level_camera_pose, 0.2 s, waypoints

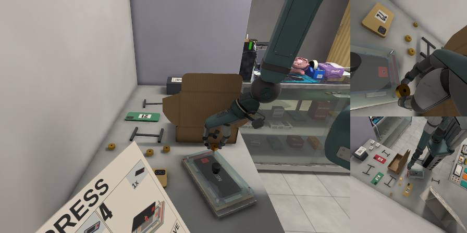R 133 396 515, 0 100 -1, -95 0 32, 8, tips 9 30 124, 21 62 125, 7 45 69. Base. Camera 452, 0 49 87, 100 -1 0
R533599379500600499405500532008t500500500i500500500m500500500 B500500500

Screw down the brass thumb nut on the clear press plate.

R533599379500600499405500532000t508510497i496490497m500500499
